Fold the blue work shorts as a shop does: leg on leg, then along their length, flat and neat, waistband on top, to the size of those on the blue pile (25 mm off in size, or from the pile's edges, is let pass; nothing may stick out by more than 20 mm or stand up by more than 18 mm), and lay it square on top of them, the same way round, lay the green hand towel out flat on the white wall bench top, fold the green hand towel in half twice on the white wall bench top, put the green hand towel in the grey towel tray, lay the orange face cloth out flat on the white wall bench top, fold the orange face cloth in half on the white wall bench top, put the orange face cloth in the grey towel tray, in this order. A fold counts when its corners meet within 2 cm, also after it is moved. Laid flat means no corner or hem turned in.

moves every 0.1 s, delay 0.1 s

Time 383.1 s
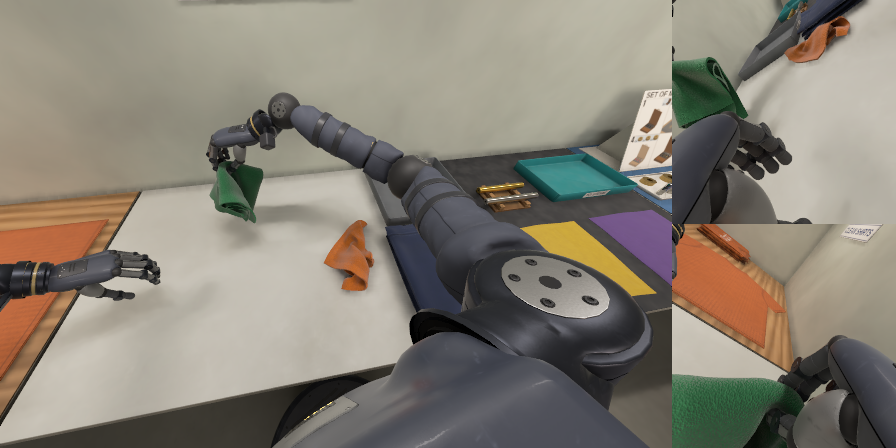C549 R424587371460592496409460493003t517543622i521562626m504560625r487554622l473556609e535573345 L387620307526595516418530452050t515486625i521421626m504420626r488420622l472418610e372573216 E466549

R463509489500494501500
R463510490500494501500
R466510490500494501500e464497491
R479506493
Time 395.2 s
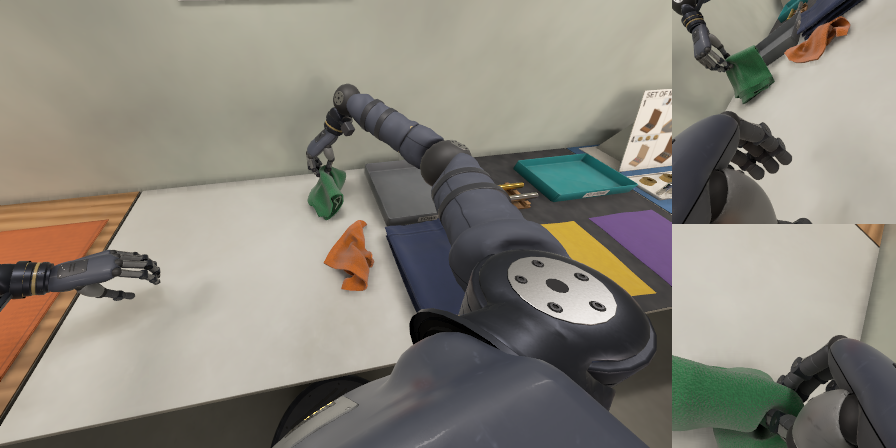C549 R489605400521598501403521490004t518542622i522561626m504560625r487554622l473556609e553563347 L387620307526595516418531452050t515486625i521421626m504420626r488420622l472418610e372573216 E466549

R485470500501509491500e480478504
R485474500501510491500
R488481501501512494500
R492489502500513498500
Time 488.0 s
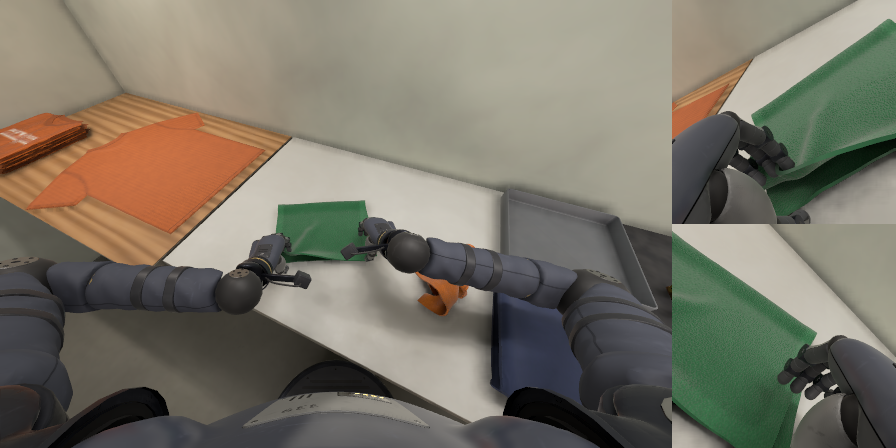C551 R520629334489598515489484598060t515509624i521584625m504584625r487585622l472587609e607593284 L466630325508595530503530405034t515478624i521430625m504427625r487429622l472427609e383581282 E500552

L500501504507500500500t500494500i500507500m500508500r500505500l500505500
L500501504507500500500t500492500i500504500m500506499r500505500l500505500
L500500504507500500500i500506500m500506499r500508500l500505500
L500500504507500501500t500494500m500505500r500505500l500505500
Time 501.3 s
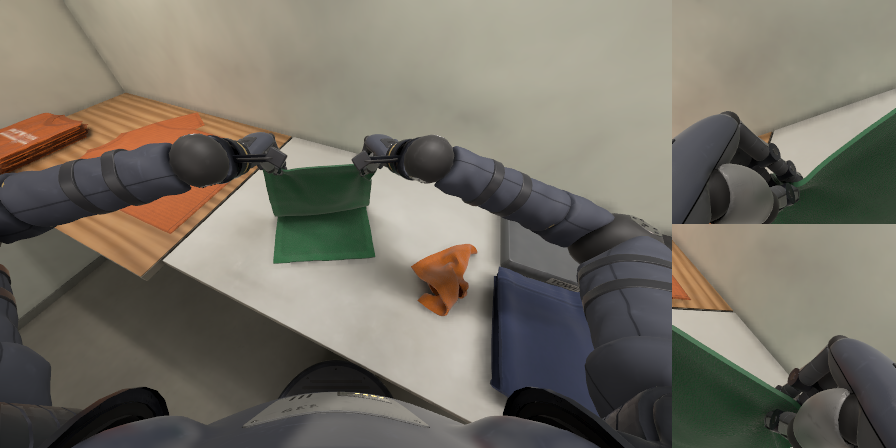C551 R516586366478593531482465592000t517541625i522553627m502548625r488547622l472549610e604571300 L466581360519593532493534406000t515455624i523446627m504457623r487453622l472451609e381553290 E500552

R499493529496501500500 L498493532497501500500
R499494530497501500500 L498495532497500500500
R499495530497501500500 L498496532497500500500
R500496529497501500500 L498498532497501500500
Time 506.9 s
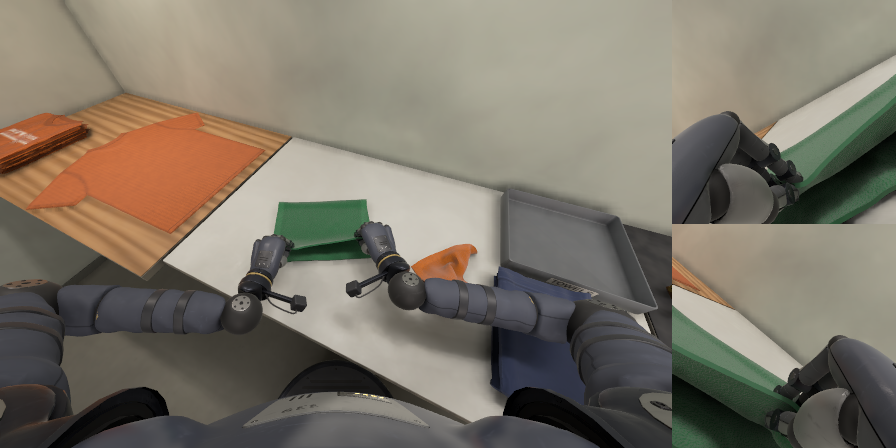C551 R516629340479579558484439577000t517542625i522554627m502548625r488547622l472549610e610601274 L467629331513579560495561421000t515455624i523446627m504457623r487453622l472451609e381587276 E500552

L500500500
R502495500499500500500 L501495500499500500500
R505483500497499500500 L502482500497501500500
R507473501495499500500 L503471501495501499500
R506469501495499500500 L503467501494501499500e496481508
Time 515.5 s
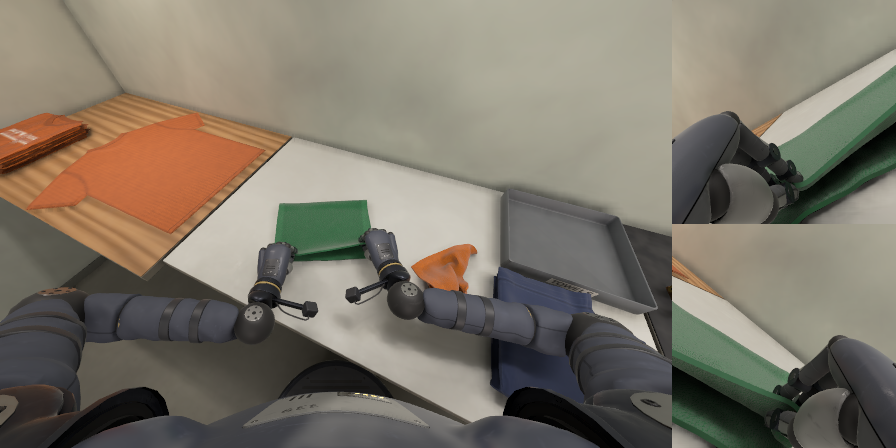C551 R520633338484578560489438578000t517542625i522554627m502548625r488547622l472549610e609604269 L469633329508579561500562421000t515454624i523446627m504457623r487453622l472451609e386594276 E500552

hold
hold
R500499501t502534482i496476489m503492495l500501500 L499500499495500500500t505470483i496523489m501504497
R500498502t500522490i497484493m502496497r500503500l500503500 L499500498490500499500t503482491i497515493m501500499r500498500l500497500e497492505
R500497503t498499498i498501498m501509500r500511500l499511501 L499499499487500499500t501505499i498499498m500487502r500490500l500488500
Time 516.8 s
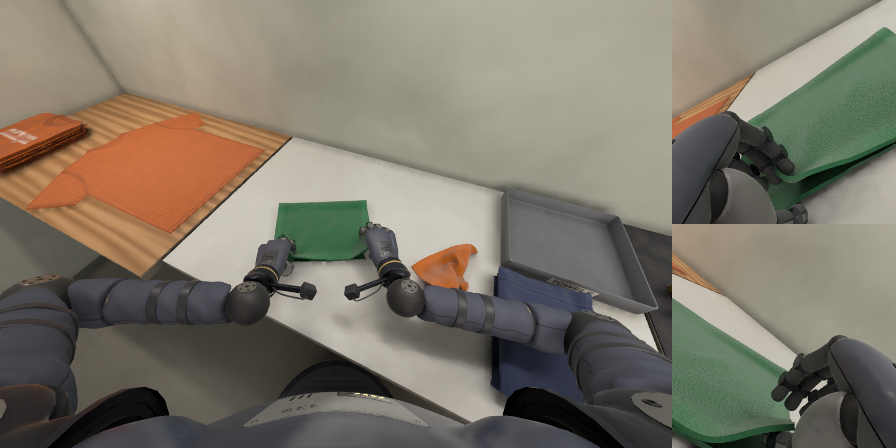C551 R520631337484580557489441580026t515526624i521567625m504567625r487567622l472568610e609604269 L469633324510593536501536407028t515474624i521430625m504431625r487434621l473432609e384589278 E500552

R501498489493500499500t500498500i500502500m500502500r500503500l500504500 L501499491i500503500
R501497489492500500500t500493500i500507500m500507500r500507500l500508500 L501498491i500504500m500500501
R501495490491500500500t500496500i500503500m500504500r500504500l500504500e502493506 L501497490i500506500m500501501e500499500
R500492493491500499500t500493500i500507500m500507500r500507500l500507500e501492510 L500496491i499506500m500502501
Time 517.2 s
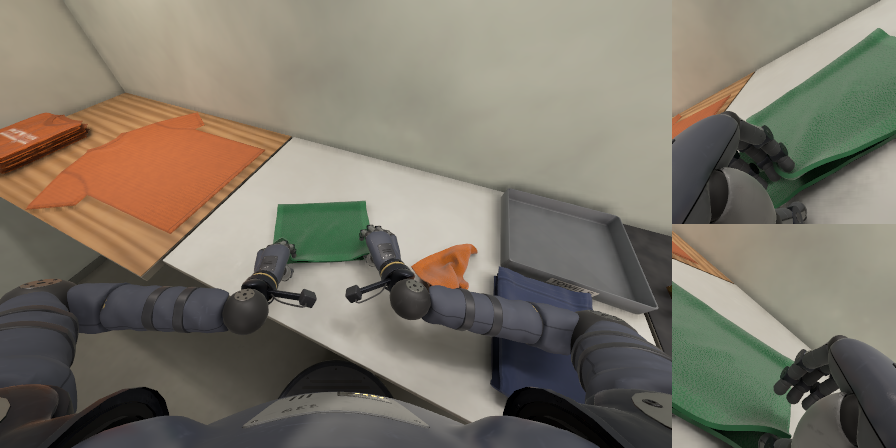C551 R520630332484586548489450586039t515520624i521574625m504574625r487574622l472576610e610602271 L469632320510593536501536407027t515472624i521430625m504430625r487434622l472432609e384590278 E500552

R500491496491500499500 L501495494i499505500
R500494498 L500496497i499505500m500502500
L500498499
Li500504500m500501500
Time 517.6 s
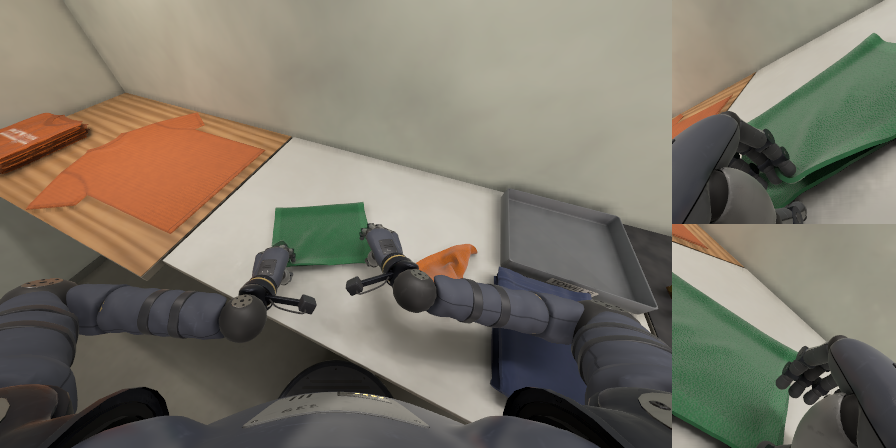C551 R520628330485591539488459590049t515515624i521579625m504579625r487580622l472582610e610600273 L470631318510593536501536407023t515472624i521434625m504434625r487434622l472432609e384589278 E500552

hold
hold
hold
Li500499500
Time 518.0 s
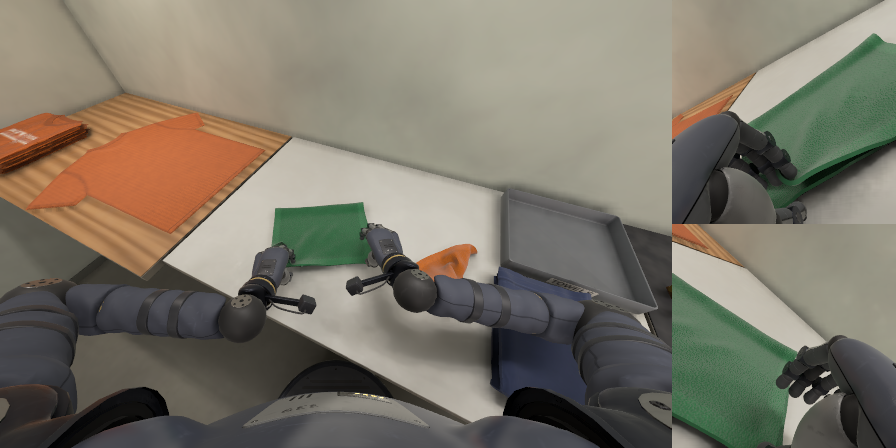C551 R520628330485591540488459590050t515515624i521579625m504579625r487580622l472582610e610600273 L470631318510593536501536407021t515472624i521436626m504435625r487434622l472432609e384589278 E500552

Lt508496501i500492501m500498501
Lt533481495i502468499m500488503r500492502l499498500
Lt548463482i504446491m499455502r498473503l496488500
Lt543448465i505437478m500427486r497444493l491468494
Lt515443456i504453476m501432478r496434478l490458485
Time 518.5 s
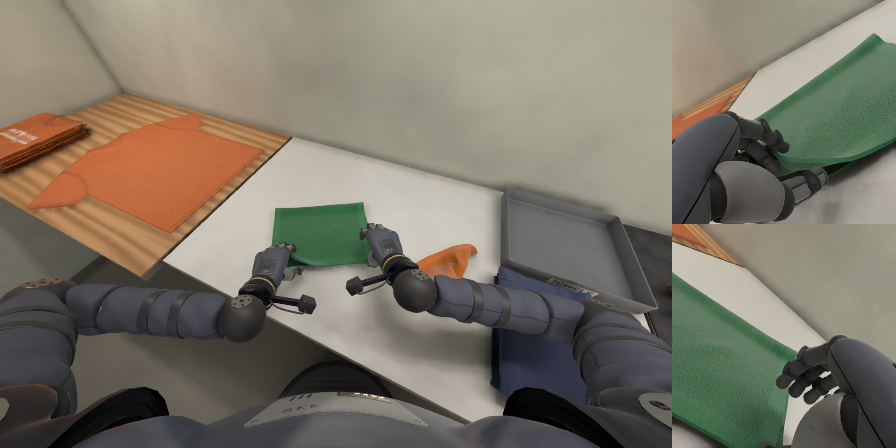C551 R520628330485591540488459590050t515515624i521579625m504579625r487580622l472582610e610600273 L470631318510593536501536407036t563440610i524385619m503392629r486407625l468419609e384590278 E500552

Lt492455464i502475482m501459478l491460477
Lt496479480i501491491l496478485
Lt496493494m500499499r500495495
Lt497505507i501508506m500529516r501515510l501503503
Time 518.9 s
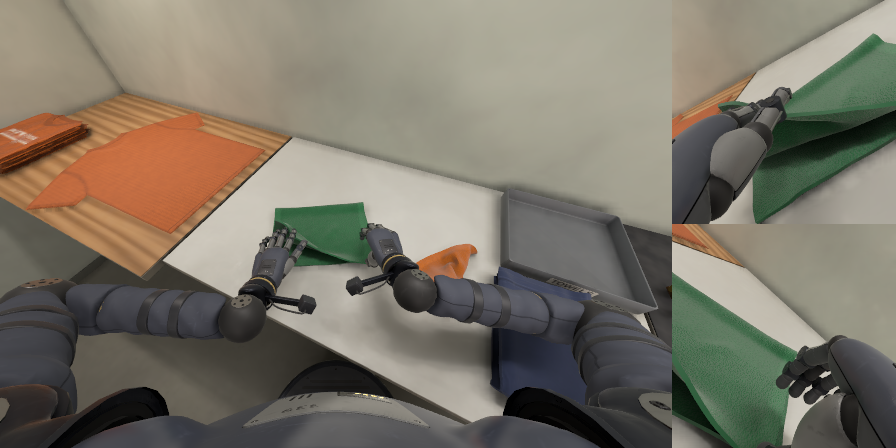C551 R520628330485591540488459590050t515515624i521579625m504579625r487580622l472582610e610600273 L470631318510593536501536407027t562399575i526362604m504352608r483359602l460381589e384589278 E500552

Lt489513516i502514511m500584510r504565517l505533515
Lt480519518i502523515m501603469r506599485l513572501
Lt476518512i502518510m501575441r506584447l516576469
Lt481509505i501510504r503541440l510549452
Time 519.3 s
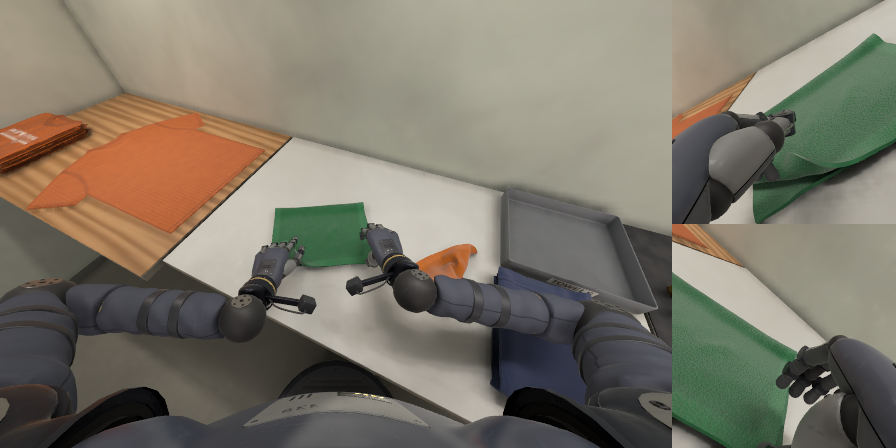C551 R520628330485591540488459590050t515515624i521579625m504579625r487580622l472582610e610600273 L470631318510593536501536407000t542416593i528387621m505458589r489457595l473449594e384589278 E500552

Lt490504501i500505501l506514465
Lt497503500i500499498m500500493l504500487
Lt499500499l501499495
Lt500500499i501496497r500500499l501500498
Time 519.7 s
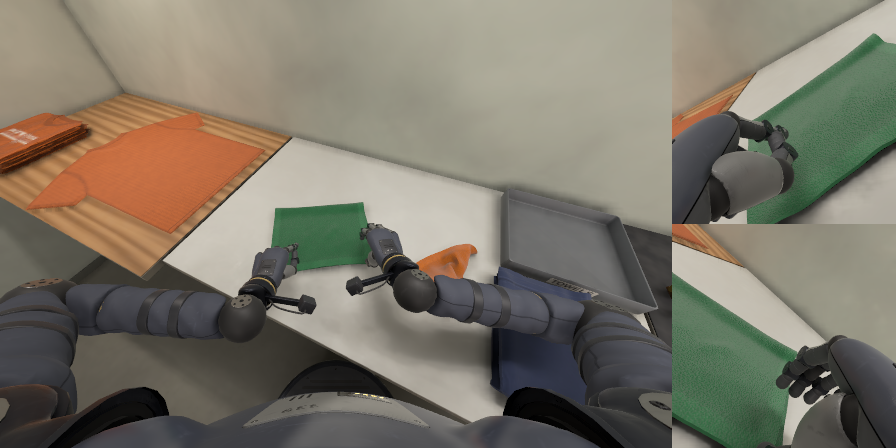C551 R520628330485591540488459590050t515515624i521579625m504579625r487580622l472582610e610600273 L470631318510593536501536407000t533421595i528394624m505460565r490463559l478464558e384590278 E500552

Lt500501500i501496497l500500498
Li501496498l500500498
R499500501498501500500 L500500504499502500500
R496499504495502499500 L500499515498506500500l500499499
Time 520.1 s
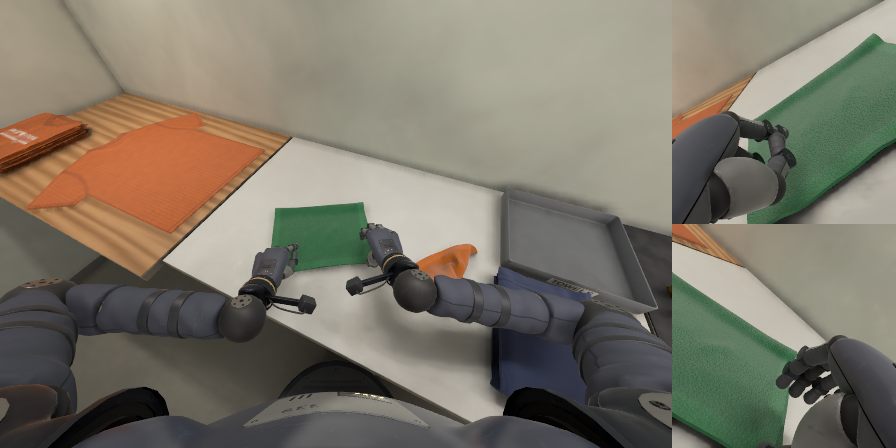C551 R520628330485591539489460591050t515515624i521579625m504579625r487580622l472582610e610600274 L470631319510593535500535406000t533422595i528394624m505460564r490463559l478463555e384589278 E500552

R494499507493504499500 L499499525497510501500i500496497
R494500507492505499500 L499499529496512501500
R495500507492505499500 L499498528496512500500e491476504
R495500507492505499500 L500497527496512500500
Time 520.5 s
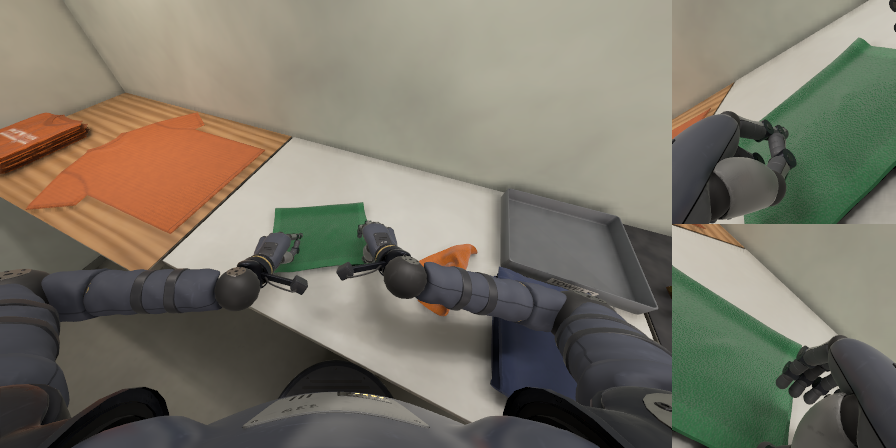C551 R518628333489595529495470595050t515515624i521579625m504579625r487580622l472582610e604602279 L470631330514595528485530406000t533422595i528394624m505460564r490463559l478463555e380580279 E500552

R495500507492505499500 L500498526496512501500
R495500506492505499500 L500499525496512500500
R495500506492505498500 L499499523496512500500
R496500506492505498500 L499499521496512500500
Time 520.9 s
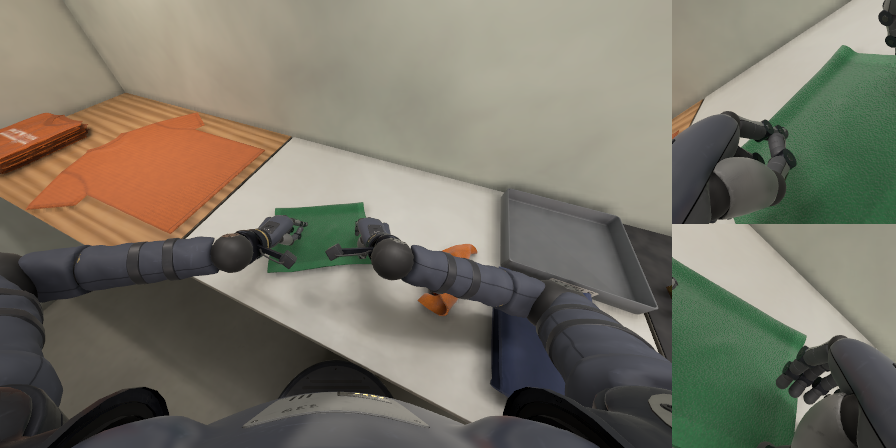C551 R516628335492598518501482598050t515515624i521579625m504579625r487580622l472582610e597603285 L470630340518597519468524409000t533422595i528394624m505460564r490463559l478463555e378573282 E500552

R496500506491505499500 L500499519496512501500
R497500505492505499500 L501499517496512501500
R497500504492505499500t500501500i500499500m500499500r500499500l500499499e488497511 L500499514496512500500
R498501503492505499500 L500499511496512500500
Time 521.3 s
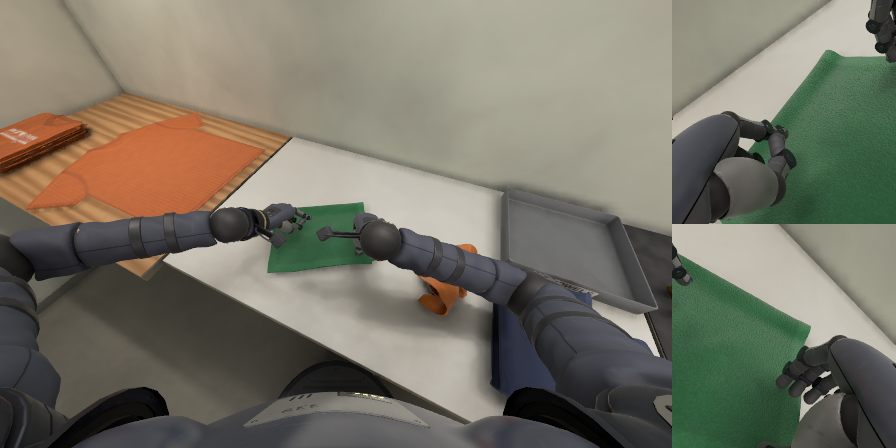C551 R514629337495600506509495599050t515515624i521579625m504579625r487580622l472581610e591602290 L470630347519598510451518415000t533422595i528394624m505460564r490463559l478463555e379566286 E500552

R498502503492505499500 L500501508496511500500e506480512
R499506502493504499500 L500505505497509501500e505483510
R500510501495503499500 L500510503498507501500e505490508
R501514500 L500518500e505503505
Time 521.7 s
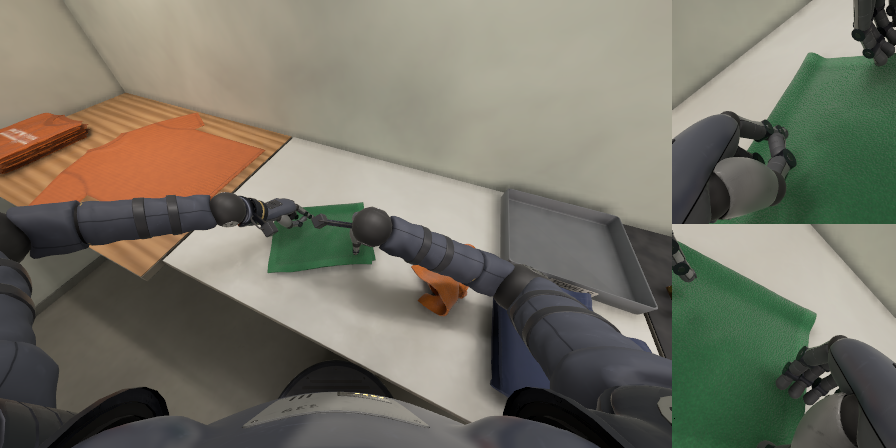C551 R514631338496600496515504599048t515515624i521578625m504578625r487579622l472581609e587603292 L470632350519598503440514422000t533422595i528394624m505460564r490463559l478463555e382559290 E500552

R500514499 L500521499
R500509500 L500513499
hold
hold
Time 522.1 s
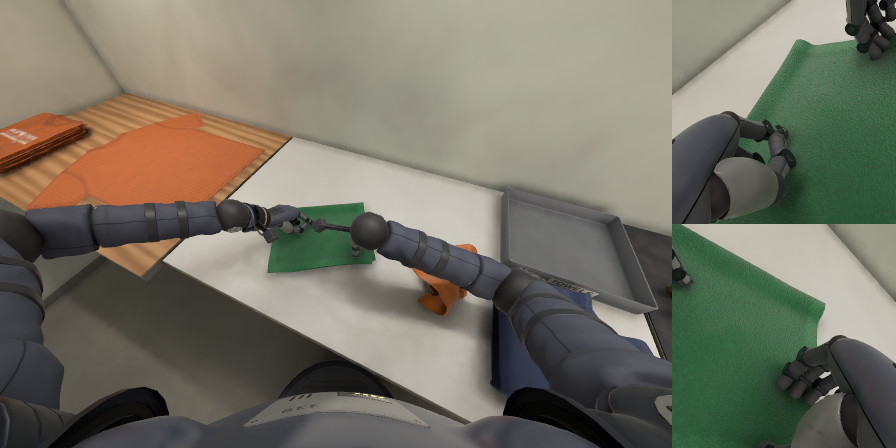C551 R514635338497600496515505599048t515515624i521578625m504578625r487579622l472581609e587604291 L470638350519598502439514422000t533422595i528394624m505460564r490463559l478463555e383562291 E500552

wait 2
Rm500501500 L500501500
L501502500
hold
R500501500 L501501500
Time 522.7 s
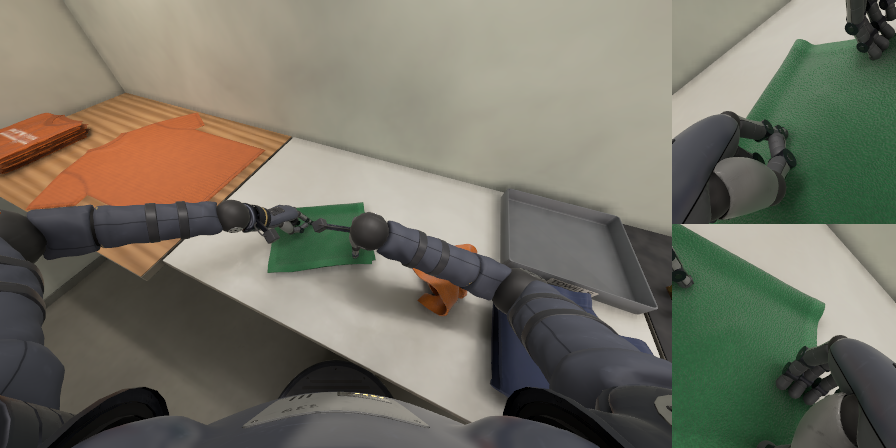C551 R514635338497600496515505599048t515515624i521578625m504578625r487579622l472581609e587604290 L470638350519598502439514422000t533422595i528394624m505460564r490463559l478463555e383562291 E500552

L500501500
L500502500
Li501496497
L501501500i501495496
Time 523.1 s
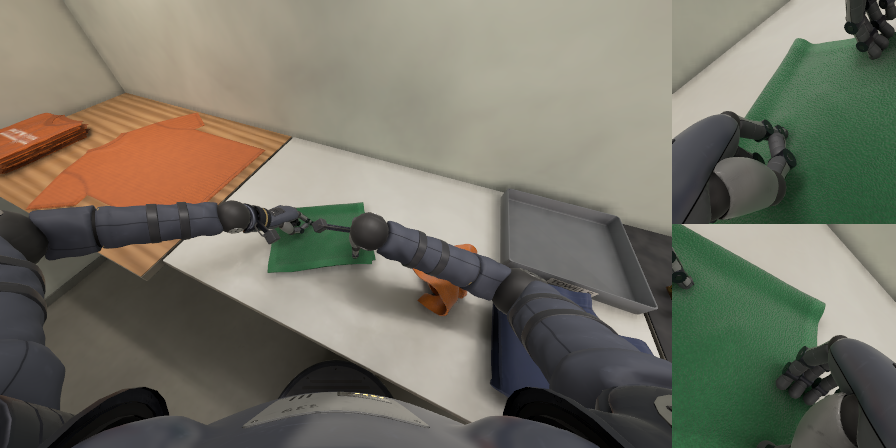C551 R514635338497600496515505599048t515515624i521578625m504578625r487579622l472581609e587604290 L470639350519598502439514422000t533422595i528394624m505460564r490463559l478463555e383563291 E500552

Rm499501501 Li501494495
Li501495495
Li501498497
Li500501501
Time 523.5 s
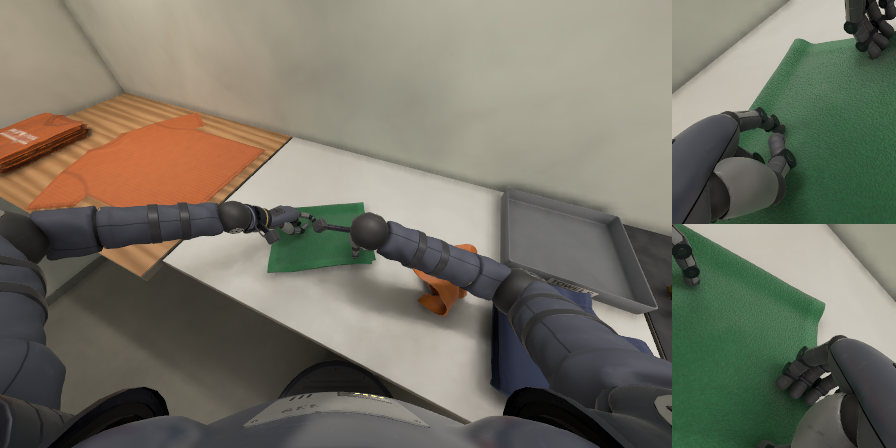C551 R514635338497600496515505599048t515515624i521578625m503579626r487579622l472581609e587604290 L470639350519598502439514422000t533422595i529388619m505460564r490463559l478463555e384563291 E500552

R500500502i500501501 L500500502
R500500507 L499500507
R500500511 L499500512i500501501
R499501513m501500500 L499500514
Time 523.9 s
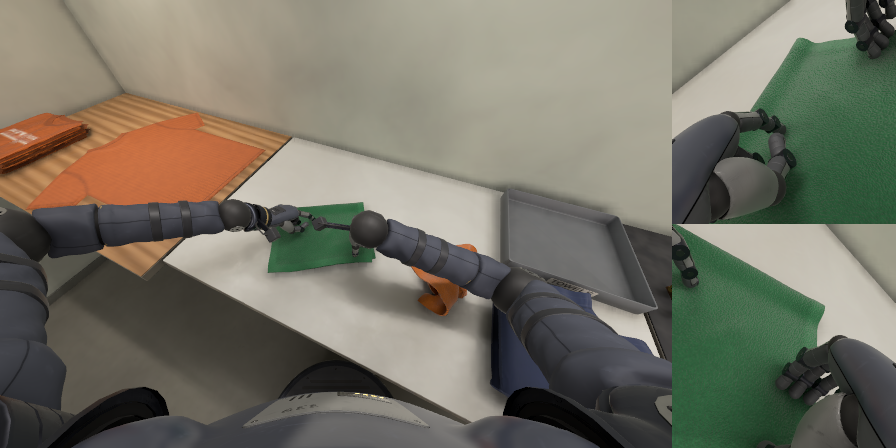C551 R514635340497600496515505599048t515515624i521578626m503579626r487579622l472581609e587604291 L470639353519598502439514422000t533422595i529390621m505460564r490463559l478463555e385562293 E500552

R499501513 L500500513
R499500513 L499500513
R499500513 L499500513
R499501513i500501499 L499500513
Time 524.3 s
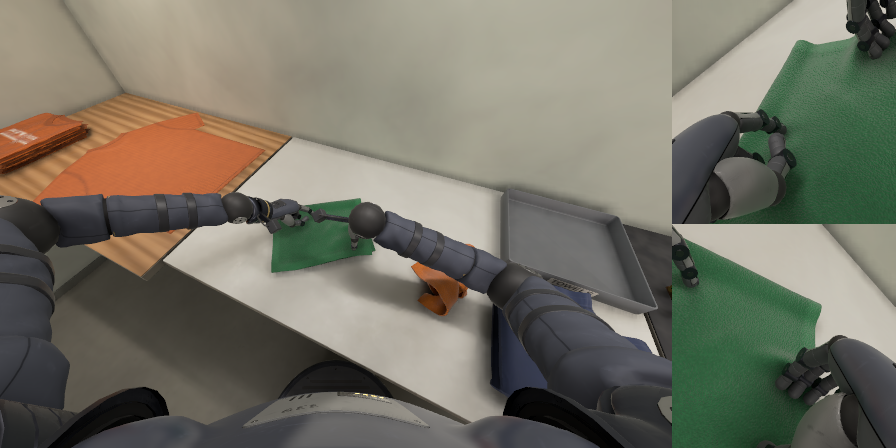C551 R513635346497600496515505599048t515515624i521578626m504578626r487579622l472581609e585603293 L470639358519598502439514422000t533422595i529390621m505460564r490463559l478463555e388560296 E500552

R500501511 L499500511
R500500506 L500500506
Ri500501500m500501500
hold
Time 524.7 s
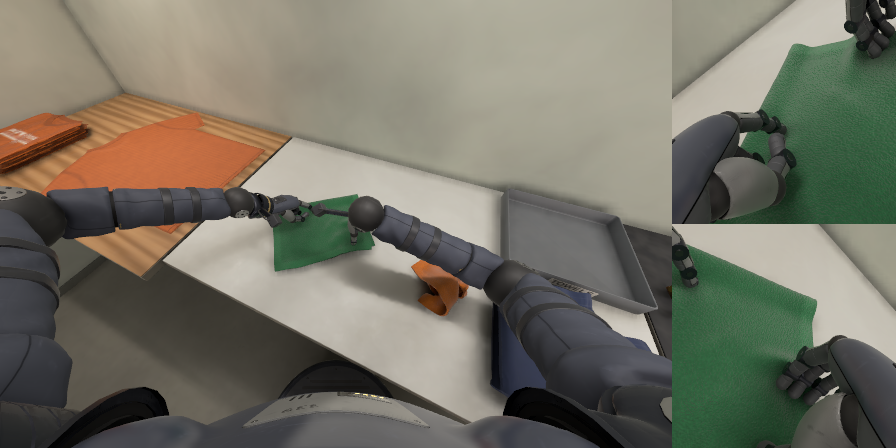C551 R513635349497600496515505599048t515515624i521578625m504578625r487579622l472581609e584602294 L470639361519598502439514422000t533422595i529390621m505460564r490463559l478463555e389559298 E500552

hold
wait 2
R500491500m500501499 L500489500
R500483500t500499500r500501500l500501500 L500479499500499500500e496486498
R500485499501498501500 L500481498500495500500e494494495
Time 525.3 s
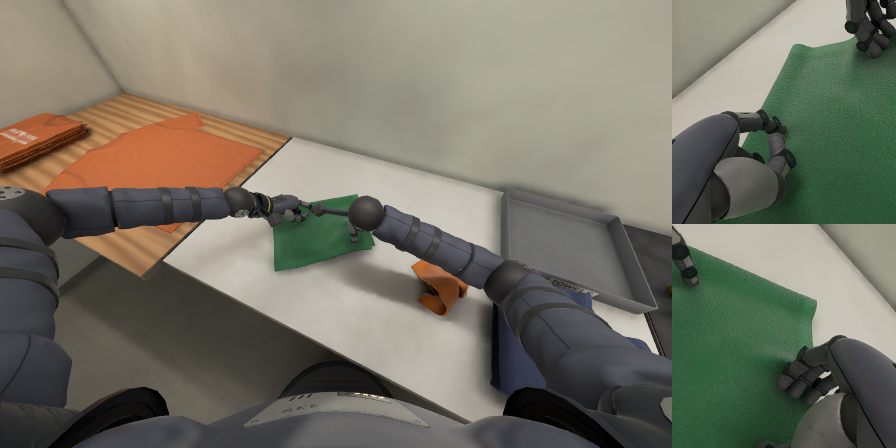C551 R513633349496600496515505599049t515515624i521579625m504579625r487579622l472581609e584601295 L469636361519598503439514422000t533422595i529390621m505460564r490463559l478463555e388556297 E500552

R500493498503496502500m500500501 L500490495500490500500e492507492
R501497497504495502500m500500501 L499494492500487500500
R502498496504494502500t500499500i500501500r500501500l501501500 L498494490500486500500
R501498494504494502500 L498494486500486500500
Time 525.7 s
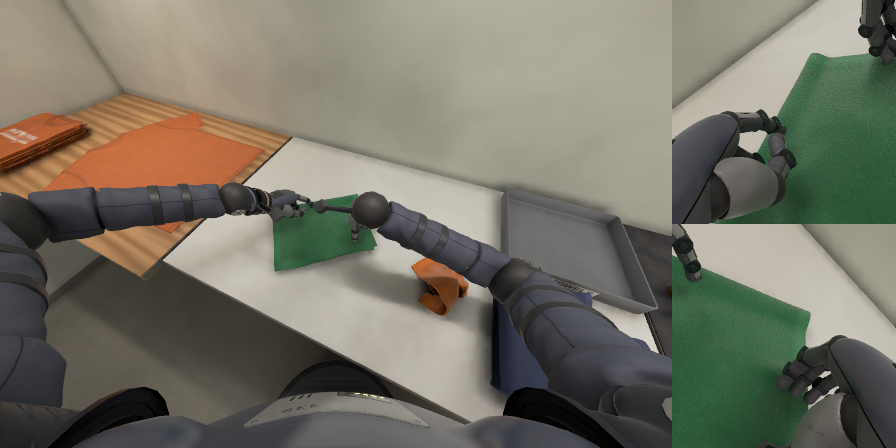C551 R513629348494600500509501600049t515515624i521579625m504579625r487580622l472581609e588601293 L469631359519598505452514414000t533422595i529390621m505460564r490463559l478463555e385560293 E500552

R501498492503495502500t500499500m500501500r500501500l500501500 L499495482500486500500
R502498492503495502500i500501500e513497494 L498495480500486501500
R502498491504494502500t501498500i500501500r500501500l500501500 L498495478500486501500
R502499490504494501500m500501500 L498495476500486500500
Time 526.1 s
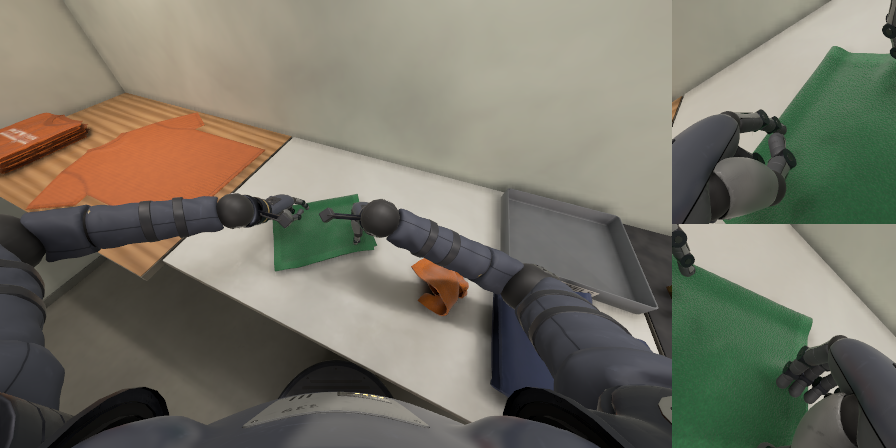C551 R514629345491600505501496600051t514514624i521580625m504580625r487581622l472582609e593600290 L468629351516598509471514405000t533422595i529390621m505460564r490463559l478463555e382565289 E500552

R502499489504495501500i500501500m500501500r500501500l500501500 L497495474500487500500
R502499490503495502500t500499500 L497494473500487501500
R503499489503495502500i500501500m500501500r500501500l500501500 L497495473500487501500
R502499489503495502500 L497495473500488500500e501504499
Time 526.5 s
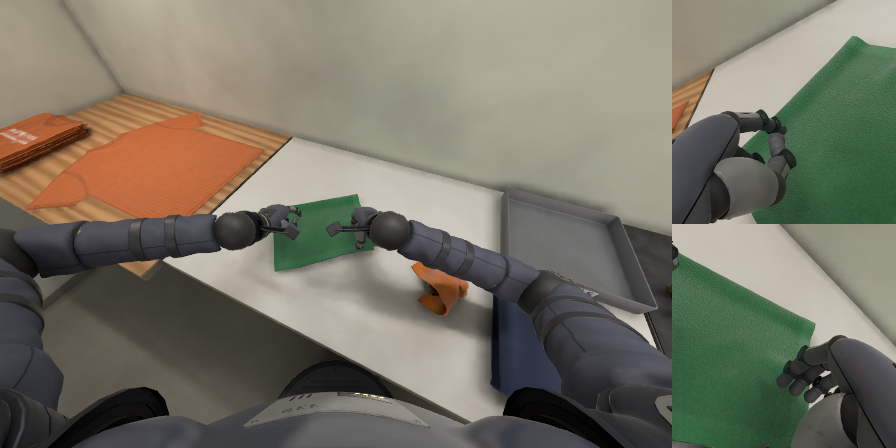C551 R515628341488599509493490599054t515512624i521581625m504581625r487581622l472583609e598600286 L467626340514598513491514401000t533422595i529390621m505460564r490463559l478463555e381568286 E500552

R502500490503496502500 L497495475499489500500e502502501
R501499494502497501500 L498497484499493501500
hold
L501501500500500500500
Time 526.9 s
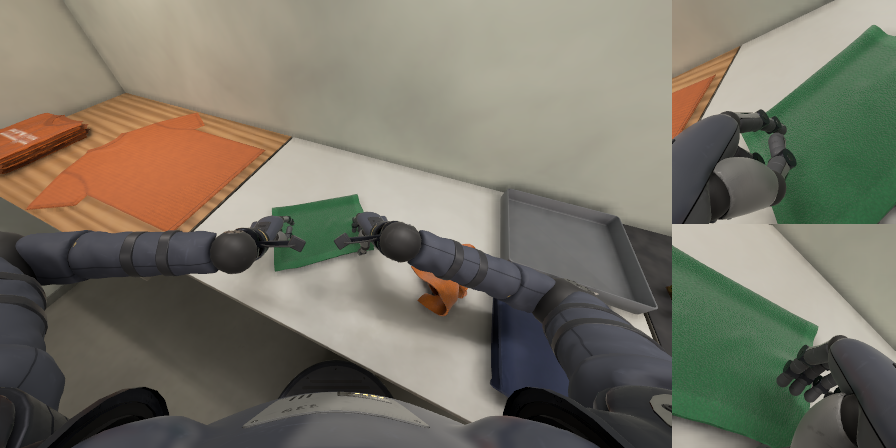C551 R515628338486598512488486598054t515512624i521581625m504582625r487582622l472584609e601600284 L465625332512598514504514401000t533422595i529390621m505460564r490463559l478463555e381569287 E500552

L500501501
hold
hold
Lt500507508i499501501m500501504r500500501
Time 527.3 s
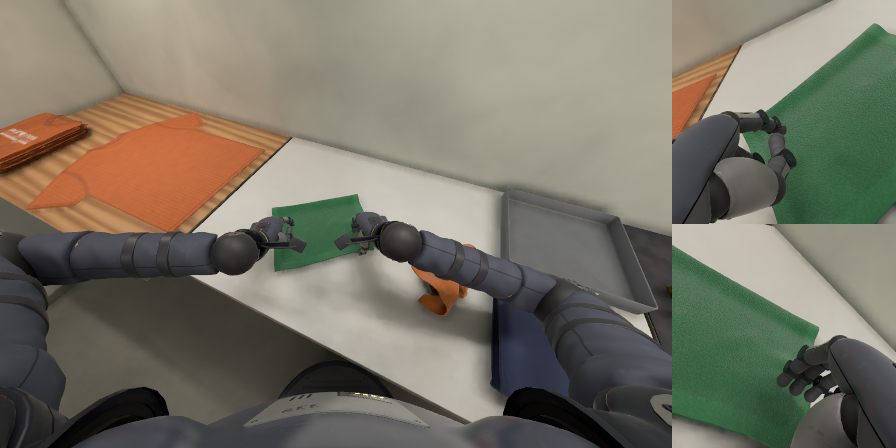C551 R515628338486598512488486598054t515512624i521581625m504582625r487582622l472584609e601600284 L466625332512598514504514401000t533422595i529390621m505460564r490463559l478463555e381569287 E500552

Lt497528524i496502502m500499525r500503514l501502503
Lt490564532i494505504m499474553r499491546l501502528
Lt488573522i493504502m499441555r497454561l498479550
Lt486563506r497430547l492441547
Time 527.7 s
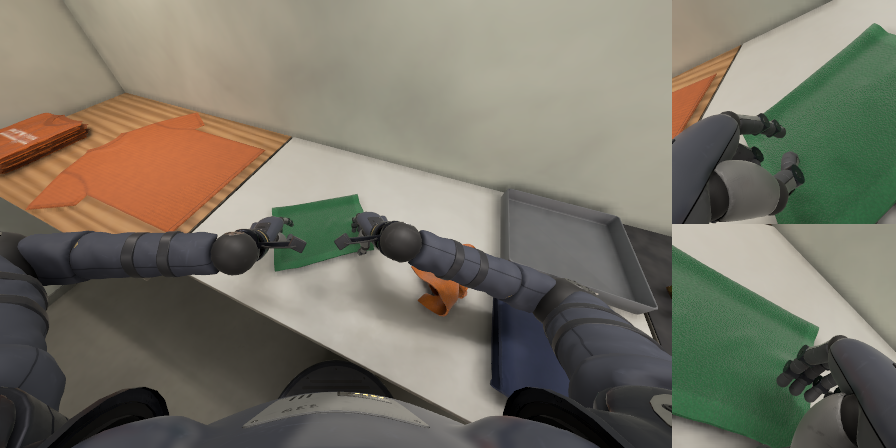C551 R515628338486598512488486598054t515512624i521581625m504582625r487582622l472584609e601600284 L466625332512598514504514401023t528460624i524392623m505452603r490464588l480468570e381569287 E500552

Lt490536497r498438519l492431521
Lt494518497m500483500l497456500
Lm500488500r500489498l501485495
Lt499503499m500491500l501494497
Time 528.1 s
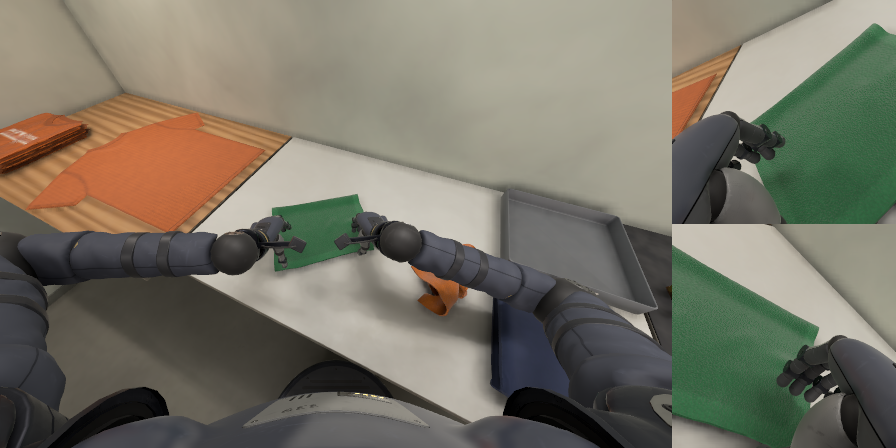C551 R515628338486598512488486598054t515512624i521581625m504582625r487582622l472584609e601600284 L466625332512598514504514401095t516510624i521399626m504400625r487396622l472403606e381569287 E500552

hold
Ll499495497
hold
hold
hold
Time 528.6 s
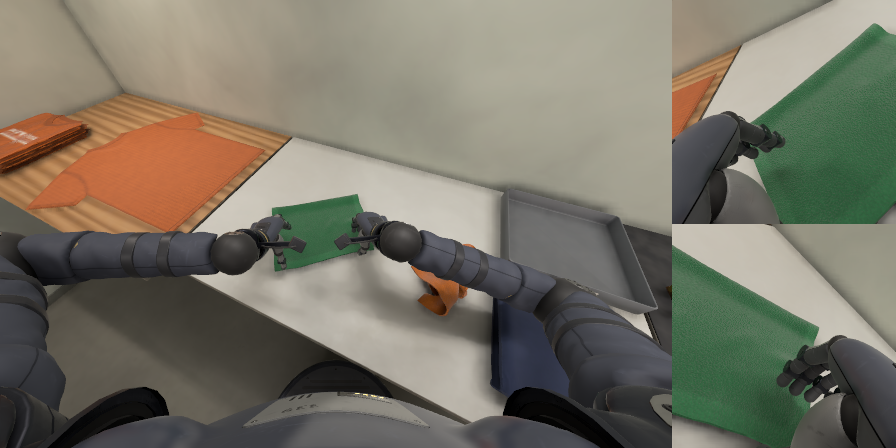C551 R515628338486598512488486598054t515512624i521581625m504582625r487582622l472584609e601600284 L466625332512598514504514401096t515512623i521399626m504394626r487393621l473399604e381569287 E500552

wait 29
R501501500500499500500 L500501497t500498501i500498500m500503500r500502500l499498499
R502502500500498500500 L501503494500499500500t500495501i500501500m500504500r500505500l499500500
R503502499500498500500 L501504493m500505500
R503502499500498500500 L501504493500499501500t500494501i500504500m500504500r500506500l500502501
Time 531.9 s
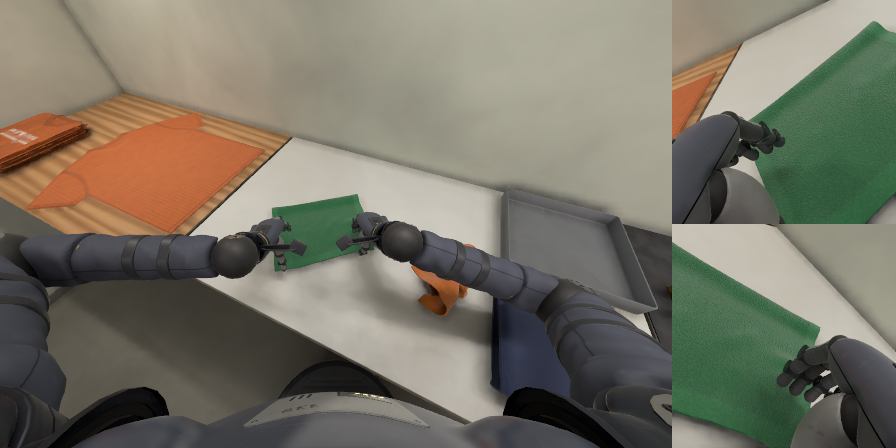C551 R516628337486598512486486598054t515512624i521581625m504582625r487582622l472584609e603600283 L466626330512598515504514401095t515509624i521399626m504397626r487398621l472401605e381570286 E500552

R502502500500498500500 L500504493499499501500m500504500
R502502500500498500500 L500504493499499500500t500496501i500502500m500501500r500505500l500502501
R502502500500497499500 L500504493t500485503i500507501m500503500r500504500
R503502499500497499500 L500504493500499500500t500496500i500505500m500505500r500506500l500504502
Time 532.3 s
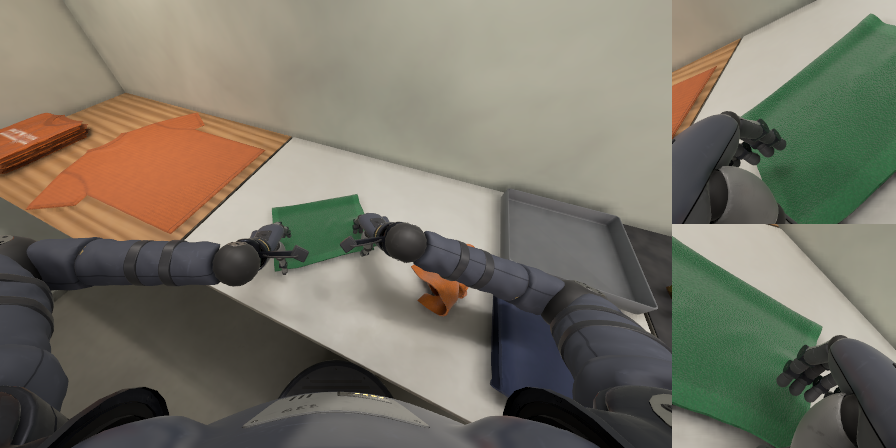C551 R517629337486598511482486597054t515512624i521581625m504582625r487582622l472584609e604599282 L466628327511598514506513401085t515502626i521403626m504400626r487403621l472403606e382572286 E500552

R503502500500497500500 L500504494t500496499
R502502500500497500500t500501500i500499500m500499500r500499500l500499500 L501504494500499501500t500500497i500501499m500508499r500506500l500504502
R502502500500497500500 L501505494t500496499i500503500m500505500r500506500l500504502
R502503500499497500500t500502500 L500505494500498500500i500508500m500508500r500506500l500506501
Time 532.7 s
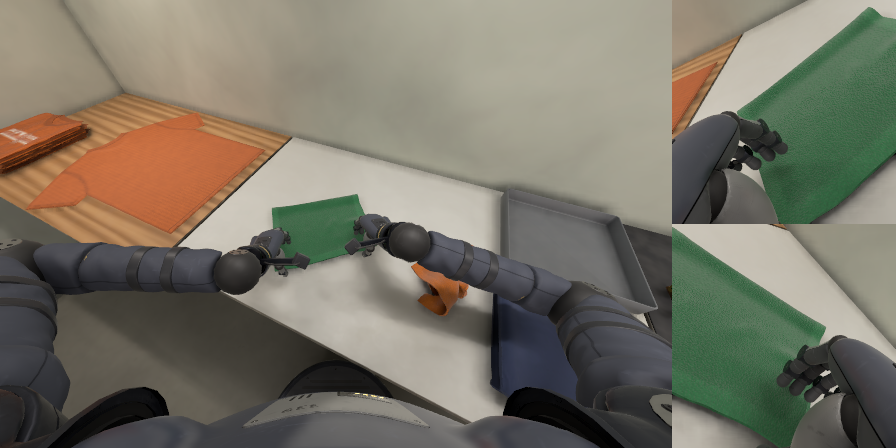C551 R518630337486598511478486597053t515513624i521581625m504581625r487581622l472583609e606598281 L466630324510598514507513401072t515496624i521408625m504409625r487410621l472408608e382574286 E500552

R502504500499496499500t500501500 L500505495499498500500t500496500i500511500m500510500r500506500l500505501
R501504500500495499500t500501500i500499500l500499500 L501506496499498501500t500496500i500510500r500506500l500505500
R501505500m500499500 L501507498i500504500r500505500l500505500
R500506500t500501500r500499500 L500508499t500496500i500502500m500503500r500504500
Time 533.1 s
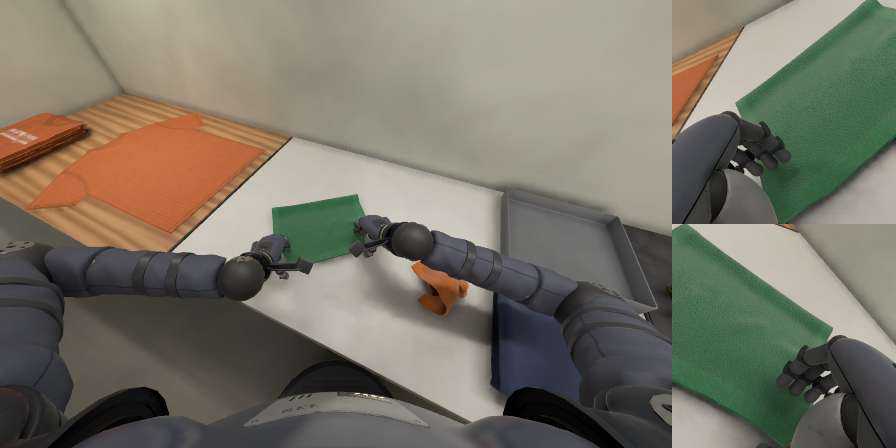C551 R518632337486599509472487595052t515514624i521580625m504581625r487581622l472583609e607597280 L466632323509599514510513401057t515491625i521419626m504418625r487417621l473416609e384576287 E500552

R500507500 L499508499t500496500e500501500
R499507500 L499508500t500496500i500501500m500502500r500502500e501501500
R500507500 L500507501501500500500t500497500i500502500e501502500
R500507500 L501506501t500488499i500508500m500504500
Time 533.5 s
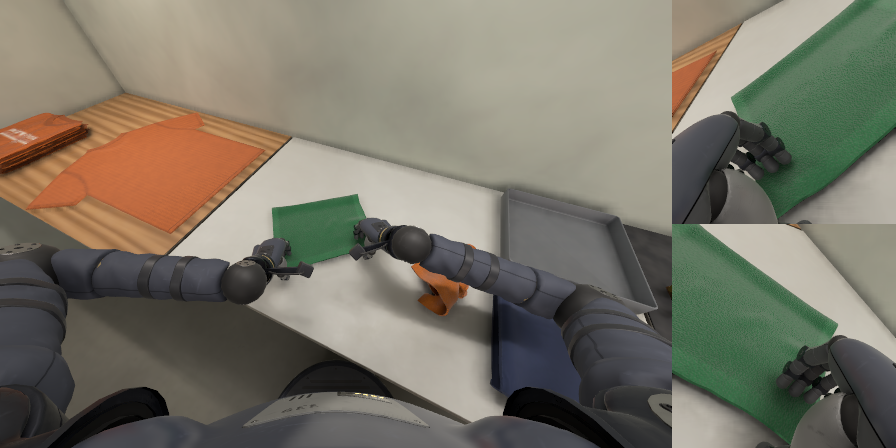C551 R518635337486599509472487595051t515514624i521580625m504580625r487580622l472582609e607598279 L466636323509599514510513401051t515487625i521420625m504420625r487420621l473418609e384577287 E500552

L501503500t500496500i500502500m500501500r500504500l500505500
Lt500501500i501499500r500500501l500501500
R500501500 Lm500498500r500499500l500499500
Rm500499500
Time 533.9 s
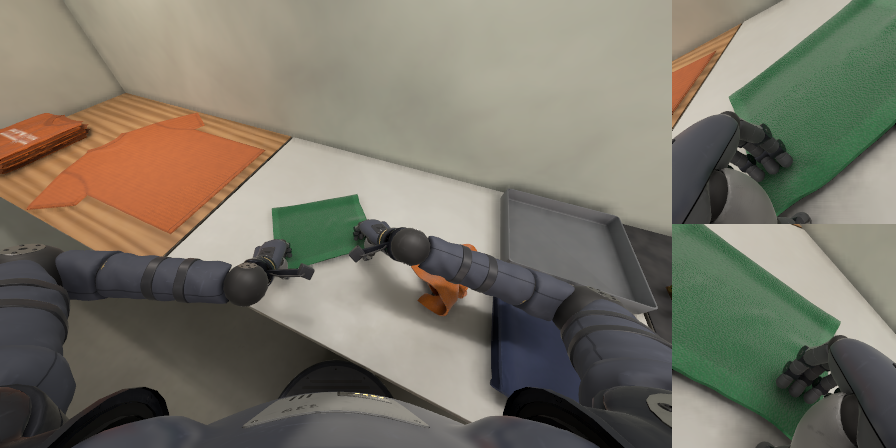C551 R518636337486599509472487595051t515514624i521580625m504580625r487580622l472582609e607599279 L466636323509599514510514401046t515483624i521422626m504421625r487421622l472419609e384578287 E500552

R500501500501499500500t500503500i500497500m500496500r500496500l500496500 Lt500501500i500501500m500499500r500503500l500503500
R500501502t500508500i500496500m500497500r500494500l500494500 L499501501501500500500t500494499i500504499m500502500r500507500l500507500
R499501503501500501500t501519497i500491499m500495499r500494500 L499501503t501486498i499508499m500504500
R499501503502500501500t502529493i500485498m500492498r500495500l500495500 L499501504502500500500t502476495i499512498m500507499
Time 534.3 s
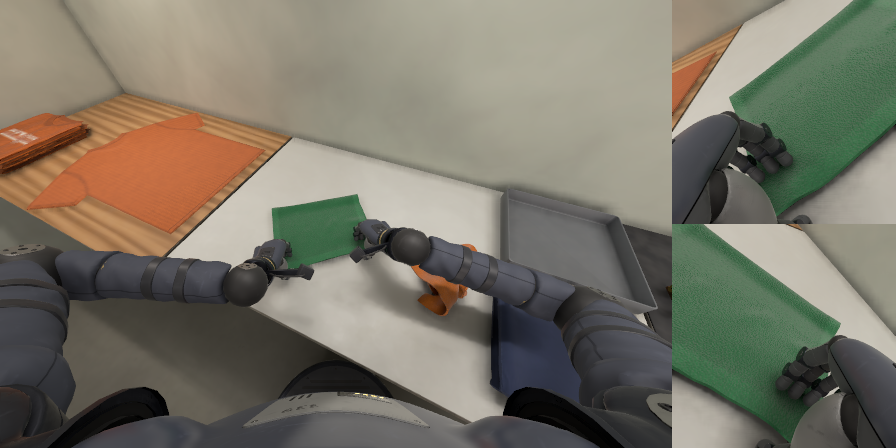C551 R518636338486598510472486595039t516522624i521575625m504576625r487575622l472577609e607599279 L466636323509598515510514401040t515479624i521425625m504422625r487425622l472424609e384578287 E500552

R499501503502500501500t502529491i499483497m500490498r500495500l500495500 L500500504502500500500t502475494i499514498m500508499r500503500l500502500
R499500502502500501500t501517495r500494500l500494500 L500500502502500500500t502474491i500516496m500510498r500504500l500504500
R499499502t500506499i500493499m500493500r500492500l500493500 L500500502t501482493i500513497m500510498r500506500l500506500
R499499503497500499500t499499502i500496500r500493500l500493500 L500499503497500500500t500493498i500508498m500508499r500507500l500507500
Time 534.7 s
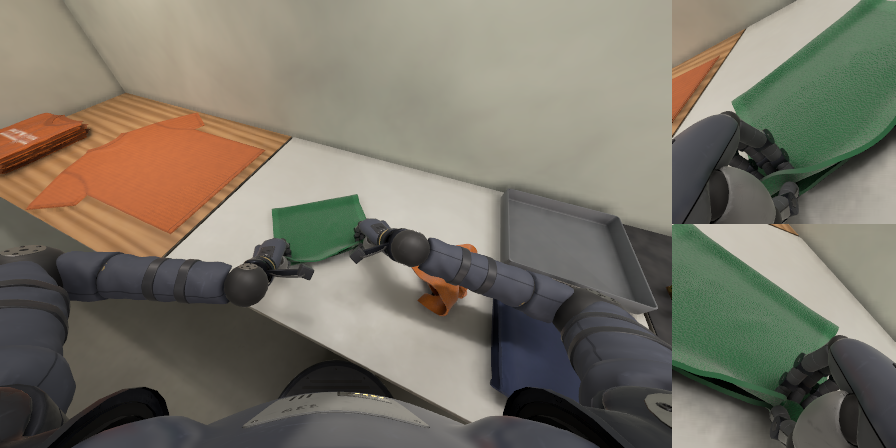C551 R518636339484598513472483594006t517544618i520563623m504567623r487569622l472571609e607599278 L466636325509598518510517402003t517454618i521438623m504433623r487431621l472428609e384578286 E500552

R499498504492500497500t499496503i500497500r500494500l500494500 L500498504492500499500t499499500i500506499m500504500r500506500l500506500
R499498505488500496500t499495503i500498500r500495500l500495500 L499498505488500499500t499502502i500505500m500501501r500505500l500505500
R499498505488500496500t499495502r500496500l500496500 L499498505487500499500t499505503i500503500r500504500l500504500
R499498503492500498500t499495502i500500501m500499501r500497500 L500498503491500499500t499507503i500501500m500499501l500503500
